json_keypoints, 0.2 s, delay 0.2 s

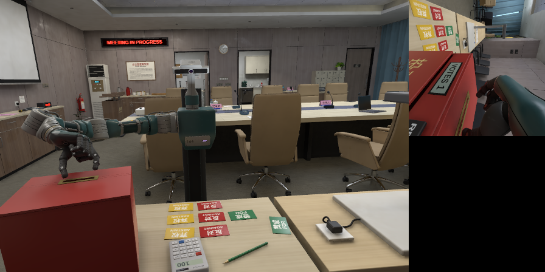R 674 -339 273, 72 27 -64, -23 96 14, 43, tips 15 7 124, 15 86 125, 6 43 74, -10 40 66, -22 39 59. Camera 1323 -25 511, -97 6 -23, 7 100 -3
{"arm": {"points": [588.0, -371.2, 349.5, 681.6, -369.0, 268.1, 667.0, -308.7, 277.1], "thumb": [15.3, 7.2, 124.4], "index": [15.4, 86.4, 125.4], "middle": [6.3, 43.4, 73.8], "ring": [-9.9, 40.3, 65.9], "little": [-21.7, 39.3, 59.2]}}

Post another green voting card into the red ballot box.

{"arm": {"points": [595.0, -337.6, 375.5, 695.4, -335.6, 302.6, 677.6, -275.3, 307.0], "thumb": [15.4, 7.8, 124.3], "index": [15.4, 86.4, 125.5], "middle": [6.3, 43.7, 73.4], "ring": [-9.9, 40.7, 65.8], "little": [-21.5, 39.3, 59.3]}}
